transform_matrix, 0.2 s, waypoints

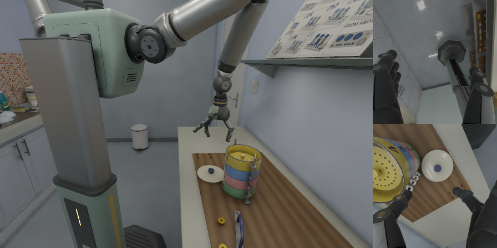R 215 -448 1048, 1 1 -100, 15 99 1, 75, tips 0 -52 145, 23 102 129, 0 41 147, -23 102 129. L 429 361 1371, 0 0 -100, 0 -100 0, 126, tips 0 76 145, 23 -74 147, 0 -74 147, -23 -74 147. Base. Camera -500 -547 1367, 88 31 -35, 34 -94 2
right matrix: -0.988 0.152 0.006 0.215 0.152 0.988 0.012 -0.448 -0.005 0.013 -1.000 1.048; gripper: 0.075; thumb: 0.000 -0.052 0.145; index: 0.023 0.102 0.129; middle: 0.000 0.041 0.147; ring: -0.023 0.102 0.129
left matrix: 1.000 0.000 -0.002 0.429 0.000 -1.000 0.000 0.361 -0.002 0.000 -1.000 1.371; gripper: 0.126; thumb: 0.000 0.076 0.145; index: 0.023 -0.074 0.147; middle: 0.000 -0.074 0.147; ring: -0.023 -0.074 0.147
base: 0.000 0.000 0.000

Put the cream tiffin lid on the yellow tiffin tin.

right matrix: -0.984 0.178 0.012 0.233 0.178 0.984 0.018 -0.427 -0.008 0.020 -1.000 1.030; gripper: 0.061; thumb: 0.000 -0.043 0.145; index: 0.023 0.102 0.130; middle: 0.000 0.036 0.147
left matrix: 1.000 0.000 -0.001 0.430 0.000 -1.000 -0.001 0.361 -0.001 0.001 -1.000 1.371
